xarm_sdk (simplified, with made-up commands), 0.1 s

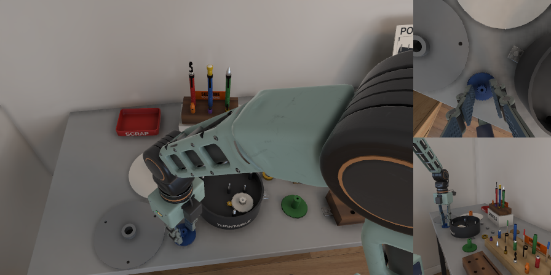R 431 54 29, 0 0 -100, 2 -100 0, 30. Base. Camera 183 225 695, 45 -47 -76, -73 -68 -2
arm.set_servo_cartesian([430.6, 54.4, 28.6, -179.8, 0.0, 1.0])
arm.set_gripper_position(186)
base.move(0.0, 0.0, 0.0)

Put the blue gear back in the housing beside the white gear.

arm.set_servo_cartesian([430.6, 54.4, 28.6, -179.8, -0.5, 1.0])
arm.set_gripper_position(1)
